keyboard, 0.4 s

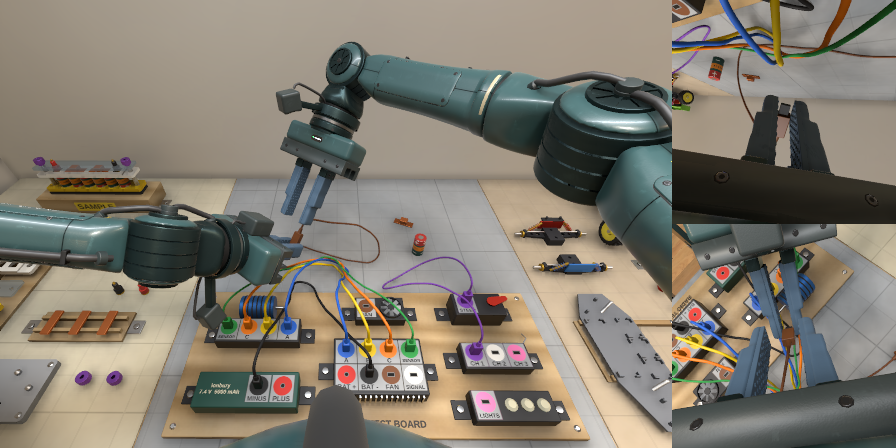R -56 319 367, -39 77 -51, -79 1 61, 26. L -71 373 346, 47 64 61, -79 0 61, 12. Base. Head 0 43. Camera 1297, 0 68 73, 100 0 0

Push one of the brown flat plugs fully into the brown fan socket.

R> a1 f5 s2 L> x12
